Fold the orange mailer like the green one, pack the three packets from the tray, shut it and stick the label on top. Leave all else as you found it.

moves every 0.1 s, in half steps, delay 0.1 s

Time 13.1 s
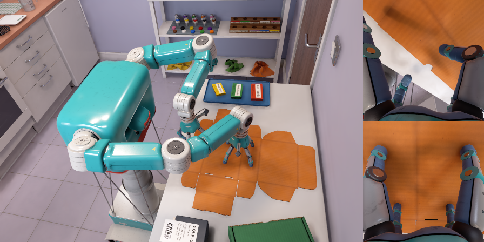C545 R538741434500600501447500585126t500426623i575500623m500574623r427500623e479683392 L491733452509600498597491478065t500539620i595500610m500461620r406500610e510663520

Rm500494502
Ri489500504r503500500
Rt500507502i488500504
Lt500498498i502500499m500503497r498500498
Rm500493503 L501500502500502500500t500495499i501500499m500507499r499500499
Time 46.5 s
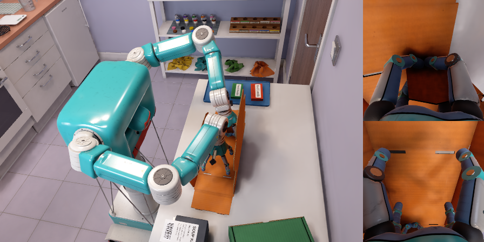C545 R513734415500600500449500586123t500431624i567500624m500568624r433500624e469680358 L536740463527596492585480549006t500511618i508500616m500492616r491500618e510659532

R480506392t500507501i492500502m500491502r508500502 L497530503i501500502m500499502r499500500
R478506393t500503499i498500499m500497499r503500499 Lt500501501
R483502392t500502499
R487504397t500500499i501500498m500501498
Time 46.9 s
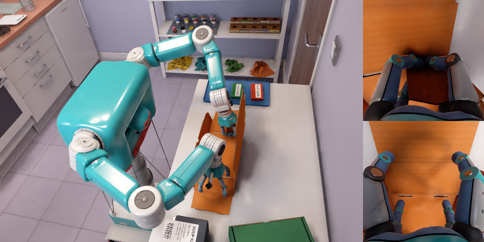C545 R508735392501600500449500586113t500436623i563500624m500562624r438500624e457679341 L536740463527596492585480549006t500511619i508500616m500492616r490500618e510659532

R496502404t500502500i498500500m500498500r502500500
R518502425t500501500i499500500m500501500r499500500
R538500452m500501500
R544500490
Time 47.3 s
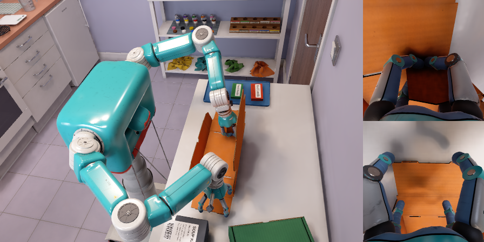C545 R511736375500600500449500586112t500437623i563500624m500563624r437500624e451679336 L536740463527596492585480549006t500511619i508500616m500492616r490500618e510659532

R532500520
R505500535
R478500539
R465500539e497494497
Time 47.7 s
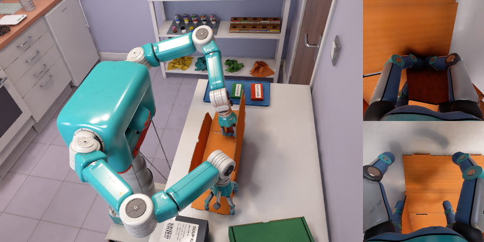C545 R512736381500600500449500586113t500437623i563500624m500563623r437500624e455680339 L536740463527596492585480549006t500511619i508500616m500492616r490500618e510659532

R467500541
R484498553
R500498560
R507500543r500500499
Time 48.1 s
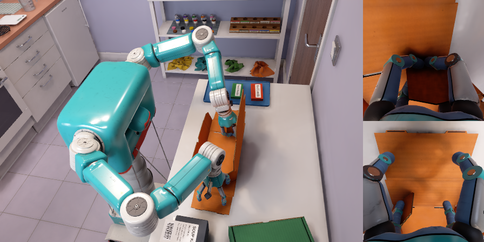C545 R508736392500600500450500586113t500437623i563500624m500563623r438500624e457680341 L536740463527596492585480549006t500511619i508500616m500492616r490500618e510660533

R502500512
R486500462r498500499
R473500424
R462500417
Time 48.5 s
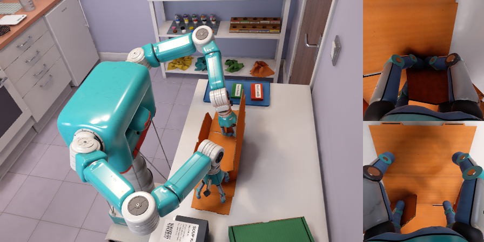C545 R505736386500600500450500586113t500437623i563500624m500563623r437500623e453679337 L536740463527596492585480549006t500511619i508500616m500492616r490500618e510660532

R459500435
R453500466
R447502492e462488477
R444502511
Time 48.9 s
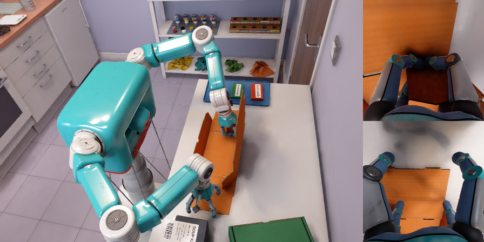C545 R495736378501600500449500586113t500437623i563500624m500563623r437500623e442677329 L536740463527596492585480549006t500511619i508500616m500492616r490500618e510660532

R447502518
R473502536
R506500547
R537498532
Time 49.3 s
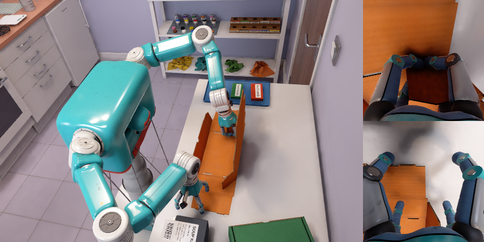C545 R488736385500600500449500586113t500437623i563500624m500563623r437500623e442678330 L536740463527596492585480549006t500511619i508500616m500492616r490500618e510659532

R555498506
R559498492
R560496494
R558496504
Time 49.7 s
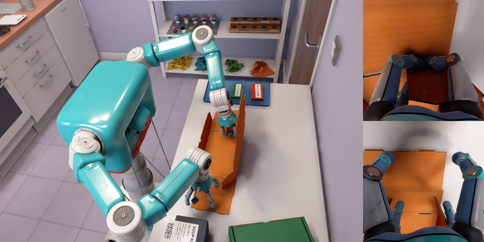C545 R500736385500600500449500586114t500437623i563500624m500564623r437500623e449679334 L536740463527596492585480549006t500511619i508500616m500492616r490500618e510659532

R549498519m500499500
R537500542
R529500562
R523500574e545500548
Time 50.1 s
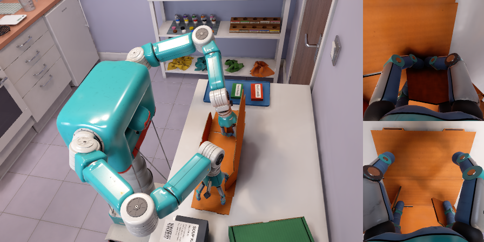C545 R508736393500600500449500586112t500437623i563500624m500563623r437500623e458680342 L536740463527596492585480549006t500511619i508500616m500492616r490500618e510659532

R522500576
R523498577
R521498571
R512500539m500502499
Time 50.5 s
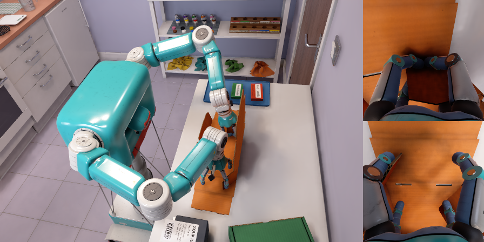C545 R513736409500600500449500586112t500437623i563500624m500562623r437500623e467681354 L536740463527596492585480549006t500511619i508500616m500492616r490500618e510659532

R501500502
R489496452m500503499
R478494414500502500500
R475494398503508500500
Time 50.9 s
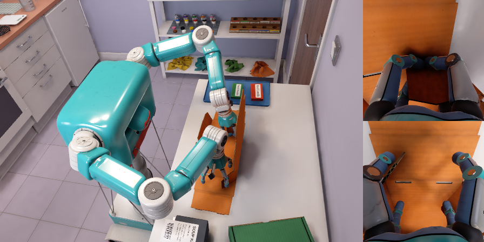C545 R511735401500600500450500587113t500437623i563500624m500563623r437500623e463680348 L536740463527596492585480549006t500511619i508500616m500492616r490500618e510659532

R476492406503518500500m500501500
R480486417506536501500m500499500e444484445
R485484435507550499500
R491486458506544501500
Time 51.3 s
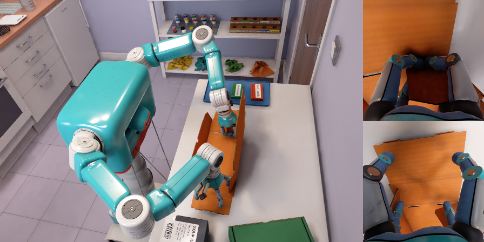C545 R506733384502600504472497596114t500437623i563500624m500564623r437500623e450678335 L536740463527596492585480549006t500511619i508500616m500492616r490500618e510660532

R496492477504528502500m500500501
R501496492501514502500
hold
hold
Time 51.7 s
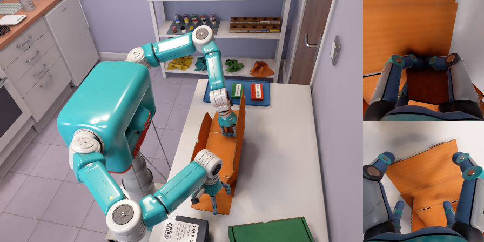C545 R505732381501600505486495599114t500437623i563500624m500564623r437500623e448677334 L536740463527596492585480549006t500511619i508500616m500492616r490500618e510660532

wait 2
R504500499
R506500501
R506500501
hold
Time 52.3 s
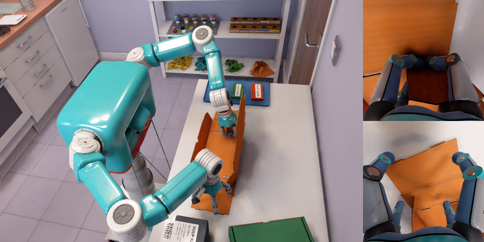C545 R506732381501600505486495599114t500437623i563500624m500564623r437500623e449677334 L536740463527596492585480549006t500511619i508500616m500492616r490500618e510659532

hold
R514508491497472500500
R523518486493448501500
R519520495493448501500
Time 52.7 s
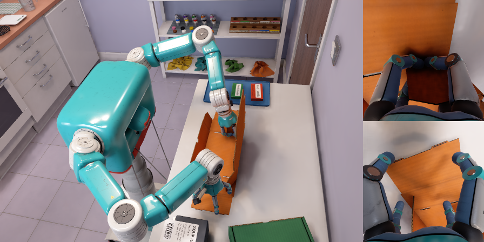C545 R507733380501600503472497596114t500437623i563500624m500564623r437500623e450678335 L536740463527596492585480549006t500511619i508500616m500492616r490500618e510660532

R510514512494460499500
R503508534496478501500
R496504555498492501500
R501502567
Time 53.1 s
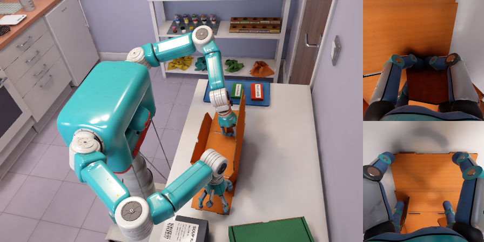C545 R509736384500600500450500586114t500437623i563500624m500564623r437500623e455680339 L536740463527596492585480549006t500511619i508500616m500492616r490500618e510659532

R511500572
R517500577e541502546
R520500577r499500500e544498552
R521500579
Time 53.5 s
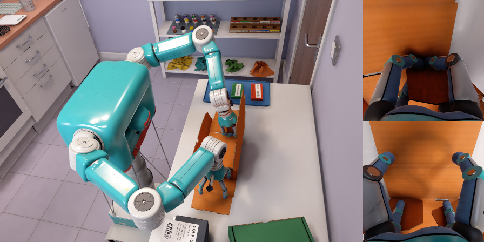C545 R511736400500600500450500586113t500437623i563500624m500563624r438500623e463680348 L536740463527596492585480549006t500511619i508500616m500492616r490500618e510659532

R521500571
R515496542m500501499r497500500
R503498510
R492498465
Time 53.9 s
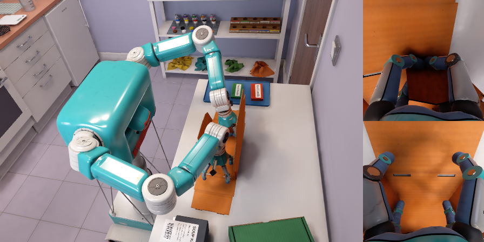C545 R514736412500600500450500586112t500437623i563500624m500562624r437500624e468681356 L536740463527596492585480549006t500511619i508500616m500492616r490500618e510659532

R484496428r499500499
R477494404500504500500
R476494403502512499500
R478490411504528499500r500500499
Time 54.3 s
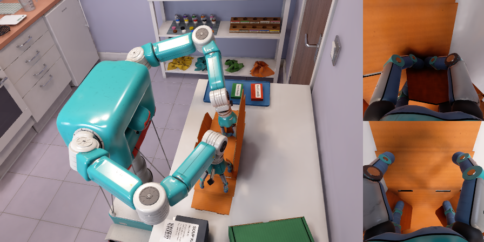C545 R510735396500600500452500588113t500437623i563500624m500563623r436500623e458680342 L536740463527596492585480549006t500511619i508500616m500492616r490500618e510659532

R482486426506542501500r501500500
R488486448506544501500e462488467
R492486468506540501500e475488479
R497492484504524502500e487490490
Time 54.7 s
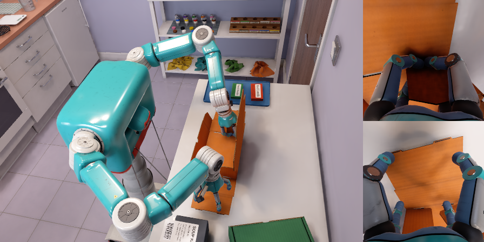C545 R506733382502600504479497598113t500437623i563500624m500563623r436500623e449678334 L536740463527596492585480549006t500511619i508500616m500492616r490500618e510660532

Re495494497
hold
R503502500500500500500
Ri501500499
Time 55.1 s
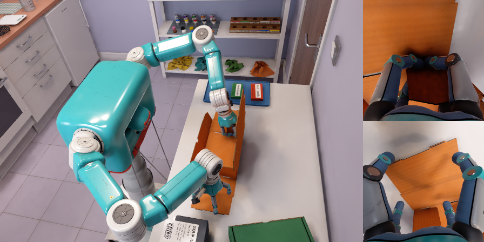C545 R505732381501600505486495599113t500437623i563500624m500563623r437500623e448677334 L536740463527596492585480549006t500511619i508500616m500492616r490500618e510659532

R503498500t500498500i506500499m500501500r495500500
Rt500495500i515500496m500505500r483500496
Rt500495501i526500490m500506501r477500492
Rt500495501i525500488m500505501r475500488
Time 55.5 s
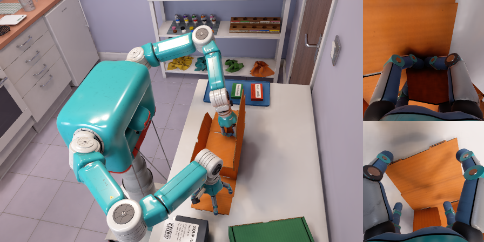C545 R505732381502600505486495599122t500433623i576500620m500568623r423500620e448677334 L536740463527596492585480549006t500511619i508500616m500492616r490500618e510659532

Ri519500489m500505500r481500489
Rt500496499
Ri505500496r495500496
Ri503500498
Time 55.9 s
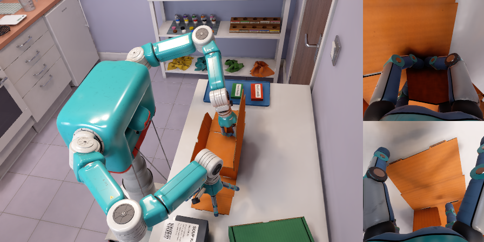C545 R505732381502600505486495599126t500428623i595500609m500573623r405500609e448677334 L536740463527596492585480549006t500511619i508500616m500492616r490500618e510659532

Rt500501500m500498500 Lt500499500i498500501m500502501r503500499
R502502499500502500500t500507502i500500501m500489503 Lt500493496i490500495m500510495r512500493
R502504496500506500500t500504500i500500499m500497500 Lt500490494i486500492m500514492r516500489
R501504494501508502500t500504501i499500500m500494502 Lt500490494i485500492
R499504496501508502500t500510502i498500502m500484503r503500502 Li486500492m500514492
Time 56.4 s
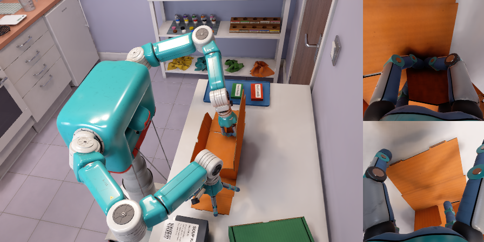C545 R505733380501600505489495599121t500433624i594500610m500567624r404500609e448677333 L536740463527596492585480549003t500510617i508500615m500493615r492500617e510659532

R500504497500506500500t500503499i502500498m500498499r500500499
R502504496500506500500r499500499
R501504494501506502500t500499498m500505497
R501504494501508502500t500502499m500500498
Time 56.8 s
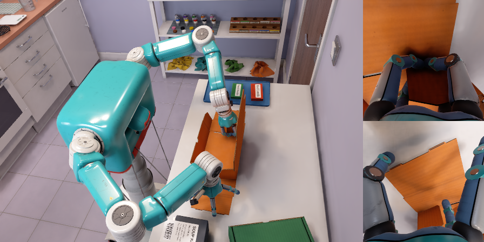C545 R505733380502600506493495600112t500437624i593500611m500562624r404500609e447678333 L536740463527596492585480549003t500510617i508500615m500493615r492500617e510659532

R500504497500508500500t500504500m500497499
R500504497500506500500t500505500m500496500
R501504494500506500500t500504500m500495500
R501504494500508500500m500495500
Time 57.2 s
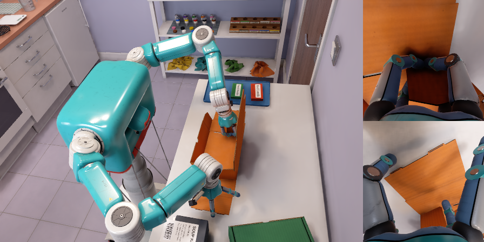C545 R505735379502600506499494600104t500442623i593500611m500559623r404500608e447678332 L536740463527596492585480549003t500510617i508500615m500493615r492500617e510659532

R499504496501506502500t500502500m500495500
R500504497501506502500t500506500m500495500
R502502496502508499500t500503500m500495500
R502502496502508499500t500506500m500495500
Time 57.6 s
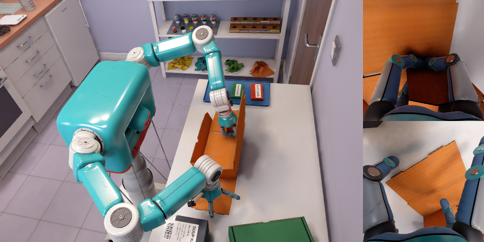C545 R505735378502600506504494600095t500446623i593500611m500554623r404500608e446679332 L536740463527596492585480549003t500510617i508500615m500493615r492500617e510659532

R499504496501506502500t500502500m500495500
R499504496501506502500t500506500m500495500
R501504494500506500500t500507500m500495500
R502504496500506500500t500506500m500495500
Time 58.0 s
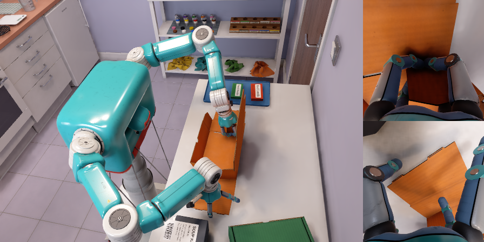C545 R504736377502600507510493599082t500452623i593500611m500548623r404500608e445679331 L536740463527596492585480549003t500510617i508500615m500493615r492500617e510659532

R500504497501506502500t500506499m500495500
R500504497501508502500m500495499
R502504496500508500500t500504498m500495497
R501504494500506500500t500505496m500495496
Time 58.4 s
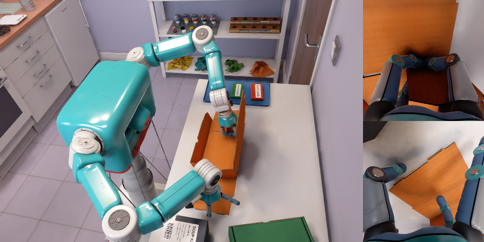C545 R504737376502600507515492599072t500457622i593500611m500543623r404500608e445680331 L536740463527596492585480549003t500510617i508500615m500493615r492500617e510659532

R499504496501506502500t500505495m500495495
R500504497501508502500t500505495m500495495
R502504496500508500500t500505495m500496495
R501504494500506500500t500505498m500496499r501500501
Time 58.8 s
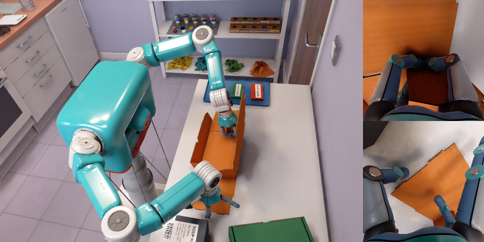C545 R504738375502600508520492598057t500464616i593500611m500535616r404500608e444680331 L536740463527596492585480549003t500510617i508500615m500493615r492500617e510659532

R499504496501506502500t500508498i501500499m500488497r504500503
R500506497501506502500t500499500i503500497m500496496r501500500
R503510500500506500500t500500497r499500499
R504514502t500500496i503500497m500501497
